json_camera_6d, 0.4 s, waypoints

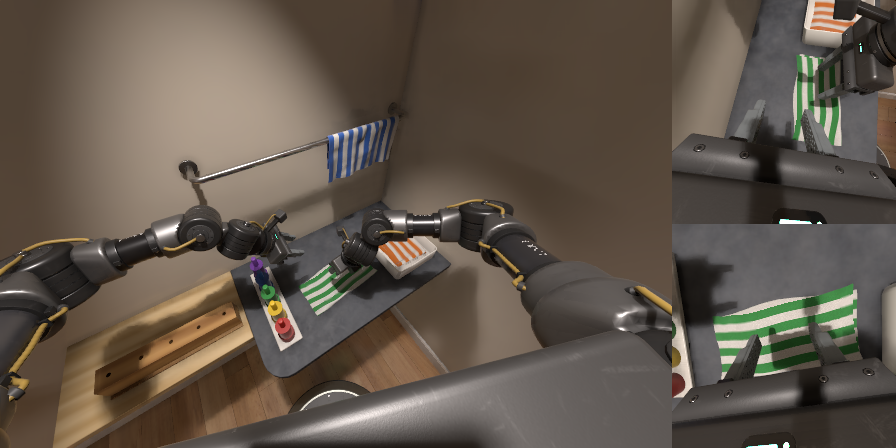R 14 143 785, -26 36 90, 78 -48 41, 65. L -126 66 694, 47 15 87, 53 74 -41, 49. Base. Head -11 49. Camera 772, 0 -66 -75
{"right": {"position": [0.014, 0.143, 0.785], "rotation": [-0.578, -0.800, 0.159, 0.775, -0.478, 0.414], "gripper": 0.065}, "left": {"position": [-0.126, 0.066, 0.694], "rotation": [0.708, -0.653, -0.270, 0.527, 0.742, -0.414], "gripper": 0.049}, "base": [0.000, 0.000, 0.000], "head": [-0.199, 0.851]}

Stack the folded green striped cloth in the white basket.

{"right": {"position": [0.012, 0.150, 0.791], "rotation": [-0.580, -0.799, 0.159, 0.774, -0.479, 0.413], "gripper": 0.064}, "left": {"position": [-0.125, 0.066, 0.694], "rotation": [0.709, -0.651, -0.272, 0.525, 0.745, -0.412], "gripper": 0.049}, "base": [0.000, 0.000, 0.000], "head": [-0.199, 0.851]}
